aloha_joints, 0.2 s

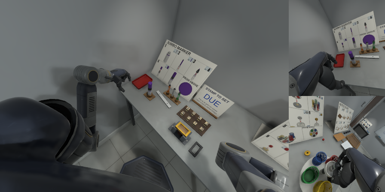R joints 18 42 71 115 -37 -85 -15, 167 -593 179, 0 0 -100, -9 -100 0, 13, tips 17 27 106, 17 66 108, 7 44 67, -10 42 60, -22 40 54. L joints 66 24 -39 123 41 -93 1, 440 280 233, 17 -21 -96, -98 0 -18, 42, tips 15 -8 125, 15 -85 126, 7 -44 74, -10 -40 66, -21 -39 59. Torso joints 609. Base. Camera 100 28 681, 55 23 -81, 39 -92 0
[1.144, 0.417, -0.682, 2.150, 0.712, -1.631, 0.016, 0.43, 0.015, -0.008, 0.125, 0.015, -0.085, 0.126, 0.007, -0.044, 0.074, -0.010, -0.040, 0.066, -0.021, -0.039, 0.059, 0.320, 0.730, 1.242, 2.012, -0.640, -1.489, -0.268, 0.13, 0.017, 0.027, 0.106, 0.017, 0.066, 0.108, 0.007, 0.044, 0.067, -0.010, 0.042, 0.060, -0.022, 0.040, 0.054, 0.609, 0.000, 0.000, 0.000]

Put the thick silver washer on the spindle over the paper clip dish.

[1.144, 0.417, -0.682, 2.150, 0.712, -1.631, 0.016, 0.43, 0.015, -0.008, 0.125, 0.015, -0.085, 0.126, 0.007, -0.044, 0.074, -0.010, -0.040, 0.065, -0.021, -0.039, 0.059, 0.309, 0.714, 1.258, 2.008, -0.627, -1.476, -0.260, 0.11, 0.017, 0.029, 0.105, 0.018, 0.062, 0.106, 0.007, 0.044, 0.067, -0.010, 0.042, 0.059, -0.021, 0.041, 0.053, 0.609, 0.000, 0.000, 0.000]
